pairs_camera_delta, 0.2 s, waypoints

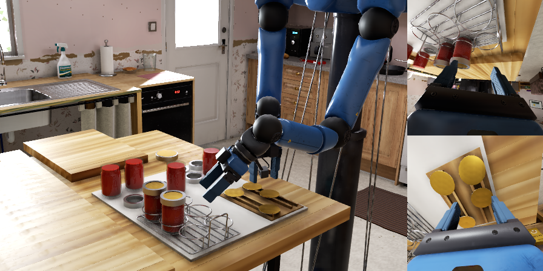R 192 131 1543, -3 96 27, 87 -11 49, 72. L 10 142 1270, -69 71 15, 10 30 -95, 77. Base. Camera 669, 1 -95 -30

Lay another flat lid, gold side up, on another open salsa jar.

R: position x=+17 y=+14 z=+2 rotation rx=+1.3 ry=-9.5 rz=-3.2 | L: position x=+0 y=+0 z=+0 | base forward=+0 left=+0 turn_left=+0.0
